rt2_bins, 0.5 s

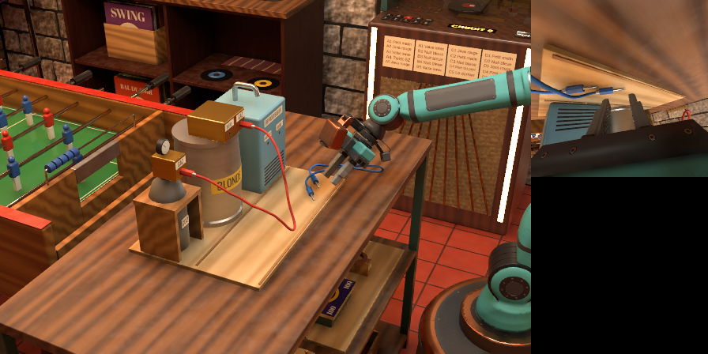R 518 248 72, 39 58 -71, -83 56 0, 33. Camera -278 1702 1029, 49 -71 -50, -83 -56 -2

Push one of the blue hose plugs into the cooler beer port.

0 151 127 128 128 129 203 179
